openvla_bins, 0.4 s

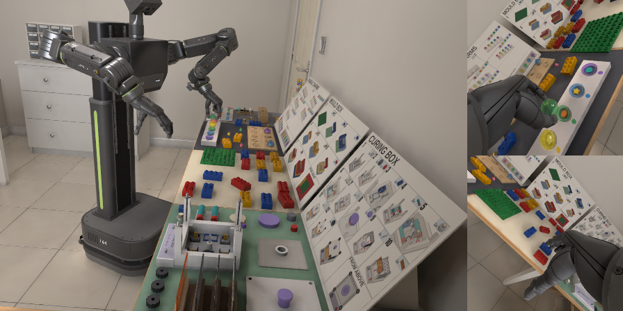R -245 -69 1082, -7 93 37, 100 5 8, 81, tips 13 -10 103, 18 89 104, 3 90 105, -11 90 102, -24 88 86. L -92 -176 1614, -7 93 36, -91 -21 37, 19, tips 13 -17 104, 13 -60 105, 5 -37 55, -9 -35 48, -18 -35 44. Base. Camera 515, 8 -93 -36

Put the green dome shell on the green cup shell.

128 128 128 128 128 128 255 128 128 128 128 128 128 128 128 128 128 128 128 128 128 128 127 132 129 128 128 128 14 128 128 128 128 128 128 128 128 128 128 128 128 128 128 128 128 128 128
